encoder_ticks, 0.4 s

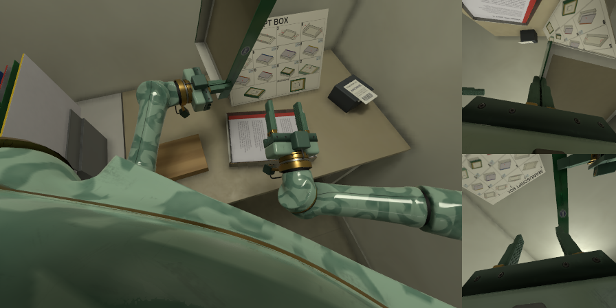R joints 61 21 -114 112 -31 -94 154, 422 36 1114, 85 49 22, -53 81 25, 66. L joints 3 4 16 107 90 -74 -56, 495 217 1049, 74 -63 -21, 67 70 26, 1. Torso joints 460. Base. Camera 89 26 1477, 41 18 -89, 41 -91 0
2745,2292,754,3317,1690,979,3804,66,2086,2097,2234,3260,3069,1206,1408,1,460,0,0,2048

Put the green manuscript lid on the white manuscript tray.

2745,2293,753,3318,1690,979,3805,66,2111,2084,2118,3247,3084,1136,1447,0,460,0,0,2048
